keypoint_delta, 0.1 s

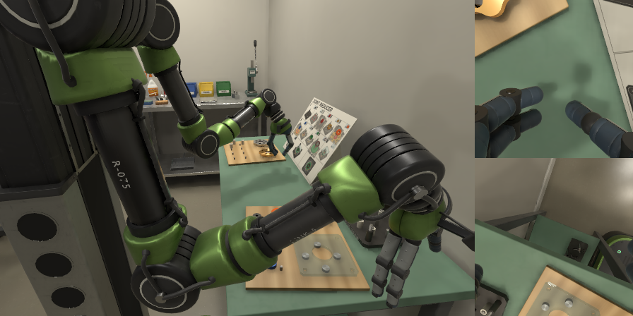R 279 344 307, 17 98 0, -84 15 -51, 126, tips 0 -75 146, 12 74 147, -12 74 147. L 174 430 1017, 1 100 1, 92 0 -40, 20, tips 0 19 146, 12 -18 146, -12 -18 146. Base. Camera 515, -1 41 91, 100 3 0

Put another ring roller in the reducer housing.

R500500500500500500500500500t500500500i500500500m500500500 L452502569504500499495500502i500500500m500500500 B500500500
